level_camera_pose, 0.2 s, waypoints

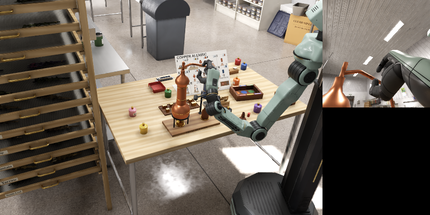R 231 727 1514, -37 -5 93, 40 -91 12, 13, tips 22 34 128, 23 79 130, 8 52 89, -14 48 80. Base. Camera 1133, 0 55 83, 100 -1 0
R558682629463495593540409512013t500500500i500500500m500500500r500500500 B500500500

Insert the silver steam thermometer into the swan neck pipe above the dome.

R558682627463495593540409512013m500500501
